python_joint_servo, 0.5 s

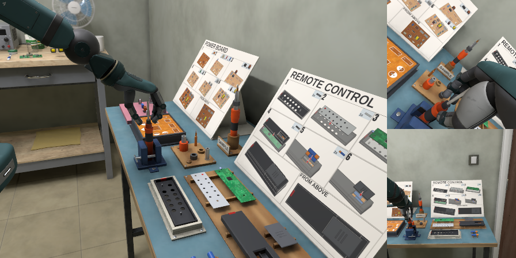R joints -20 -2 126 11 0, 505 177 134, 12 5 -99, 93 33 13, 23, tips 15 28 124, 24 66 125, 6 66 125. Torso joints 492. Base. Camera 614 -568 431, 2 92 -40, 100 -1 2
arm.servo_j([-0.346, -0.032, 2.207, 0.192, 0.006])
arm.gripper.move(0.023)
arm.move_thumb(0.015, 0.028, 0.124)
arm.move_index(0.024, 0.066, 0.125)
arm.move_middle(0.006, 0.066, 0.125)
torso.move(0.492)
base.move(0.000, 0.000, 0.000)

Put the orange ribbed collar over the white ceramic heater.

arm.servo_j([-0.350, -0.052, 2.041, 0.408, 0.047])
arm.gripper.move(0.026)
arm.move_thumb(0.015, 0.026, 0.124)
arm.move_index(0.024, 0.068, 0.125)
